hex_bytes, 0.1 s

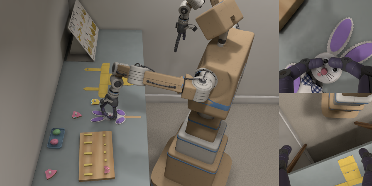R 289 1062 1601, 0 100 0, -43 0 -90, 126, tips 0 -74 146, 0 74 147. L -131 1316 1214, -23 94 -25, -74 0 67, 8, tips 0 13 130, 0 -11 131. Base. Camera 1327, 3 68 73, 100 -4 0

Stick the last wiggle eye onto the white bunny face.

8057FD7FF8008008000008008008008008008007F77FD811800800800FFF800800800800800800800800800
